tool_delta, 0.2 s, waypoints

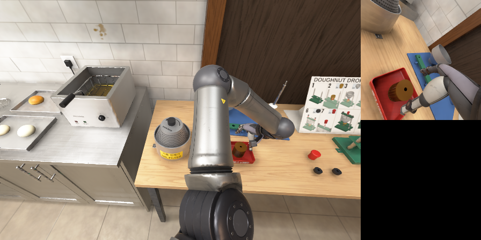R 283 537 412, 0 100 0, -29 0 96, 81, tips 13 -10 103, 20 88 105, 6 90 106, -8 34 55. Base. Head -61 45. Camera 647, 0 71 71, 100 0 0

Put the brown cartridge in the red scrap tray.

R502498430500500500500t500499501i500501500m500500500r500500500 B500500500
